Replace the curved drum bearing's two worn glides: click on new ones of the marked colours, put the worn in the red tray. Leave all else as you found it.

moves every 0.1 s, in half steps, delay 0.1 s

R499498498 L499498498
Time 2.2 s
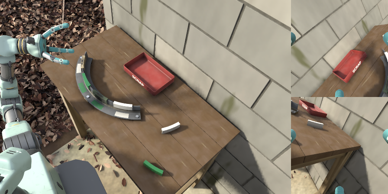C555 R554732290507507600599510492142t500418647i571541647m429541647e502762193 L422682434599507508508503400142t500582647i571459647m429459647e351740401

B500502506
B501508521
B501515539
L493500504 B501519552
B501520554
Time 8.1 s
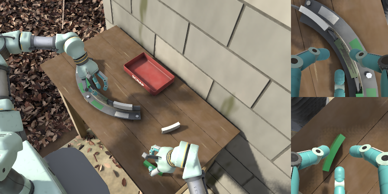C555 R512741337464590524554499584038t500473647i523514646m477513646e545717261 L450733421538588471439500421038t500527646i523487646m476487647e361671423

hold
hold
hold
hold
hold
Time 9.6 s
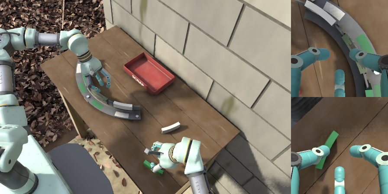C555 R513740340464590524555500584038t500473647i523514646m477513646e545716263 L451734423537588471439500421038t500527646i523487646m476486647e360671425

R485486475 L484508478
R488514477 L489514487
R493530485
R498528494 L499500498
hold
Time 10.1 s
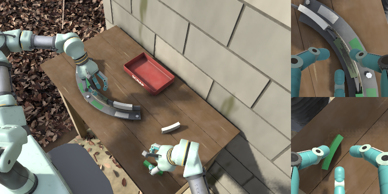C555 R511740336463590523554500584038t500473647i523514646m477513646e545717260 L448735420538588471439500421038t500527646i523487646m476486647e357673425

hold
hold
R499498496 L499488496
L499484496
L499490498
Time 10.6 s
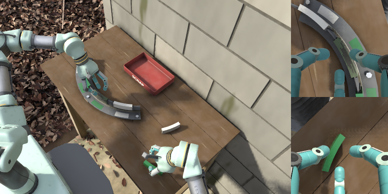C555 R511741336463590523554500584038t500473647i523514646m477513646e545717260 L448734420538588471439500421038t500527646i523487646m476486647e357672424

L499504498
L499508498
hold
hold
L499498496
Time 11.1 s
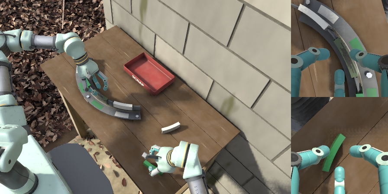C555 R511741336463590523554500584038t500473647i523514646m477513646e545717260 L449735420538588471439500421038t500527646i523487646m476486647e358672425

hold
L499500498
L499510498
L499524498
L499544496500498500500
L499554496
L499542496e512502504
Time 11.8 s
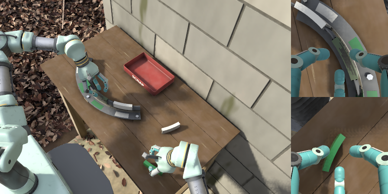C555 R511741336463590523554500584038t500473647i523514646m477513646e545717260 L449740420538588471440500420038t500527646i523487646m476486647e358675425

L499520498e516476497
Le522454490
Le525446487
Le527444487
Le531446485
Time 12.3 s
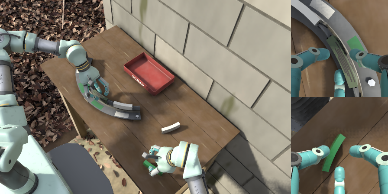C555 R511741336463590523554500584038t500473647i523514646m477513646e545717260 L449745420538588471440500420038t500527646i523487646m476486647e362667424

Le533446485
Le536448482
Lt500498500i498501500m503501500e537452484
L497504499t500495500i496502500m505503500
L499512498
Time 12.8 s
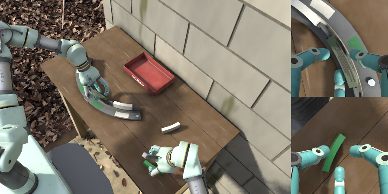C555 R511741336463590523554500584038t500473647i523514646m477513646e545717260 L449745420538588471440500420036t500526646i523487646m477487647e368656420

L497514499t500495500i496502500m505503500
Lt500495500i496502500m505503500
Lt500495500i496502500m505503500
Lt500501500i496502500m505503500
Li496502500m505503500
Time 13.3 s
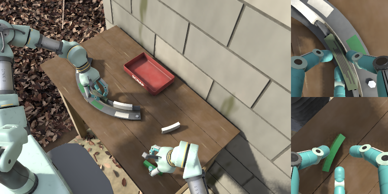C555 R511741336463590523554500584038t500473647i523514646m477513646e545717260 L448747420538588471440499420022t500520647i517490646m485491647e369657421

Li496502500m505503499
Li496503500m506503499
Li496503500m505503499
Li496503500m505503500
Li495503500m505504500
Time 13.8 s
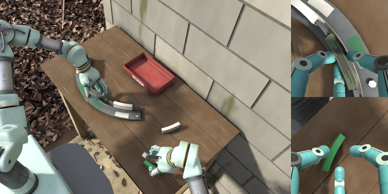C555 R511741336463590523554500584038t500473647i523514646m477513646e545717260 L449747420538588471440500420015t500522647i512493647m491494647e369657421

Lt500499500i495503500
Li494503499m505504499
Li494504499
Lt500484493i481512486m520513485
L498498494t500467480i464522462m538523460
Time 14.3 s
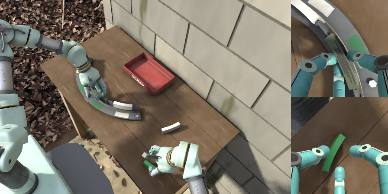C555 R511741336463590523554500584038t500473647i523514646m477513646e545717260 L449747421538588471440500420010t500522647i507495648m493495648e369657421

Lt500456464i456526435m545527432
L499492496t500457464i458526437m543527433
L499486496e496506501
L499480496t500458466e490508501
L499472496m544527433e485506501
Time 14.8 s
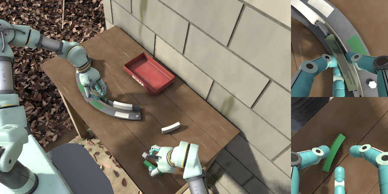C555 R511741336463590523554500584038t500473647i523514646m477513646e545717260 L449747420538588471440500420004t500519645i504495645m496496646e368658421

L497460497e485504499
L497454497500500500500e481506500
L479438501499496496500e449514494
L454424507497492491500
L432436510494486487500
